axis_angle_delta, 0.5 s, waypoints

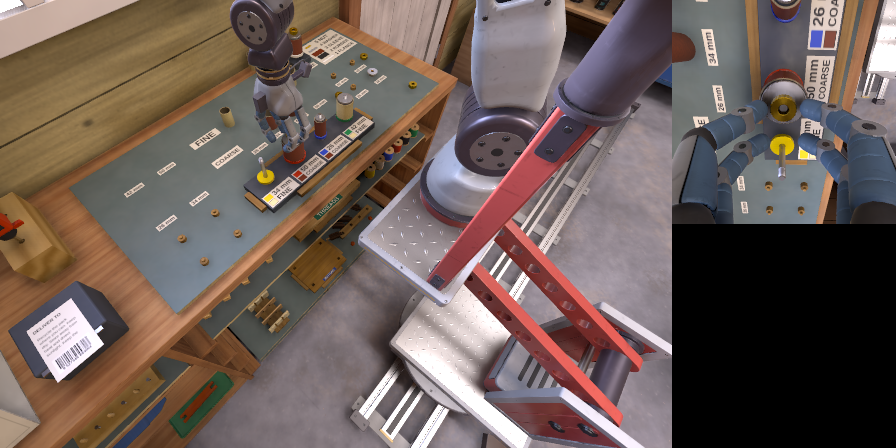R 644 152 935, 0 0 -100, -100 -4 0, 29, tips 18 -22 147, 18 23 146, -18 22 146, -18 -22 147. Base. Camera 228 465 1444, 32 -38 -87, -75 -66 1

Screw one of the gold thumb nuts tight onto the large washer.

position: -0.3 0.0 0.0; rotation: 0.00 0.00 1.00 10.2; gripper: 2.4; thumb: 0.0 0.4 0.0; index: 0.0 -0.3 0.0; middle: 0.0 -0.3 0.0; ring: 0.0 0.3 0.0
base: 0.0 0.0 0.0
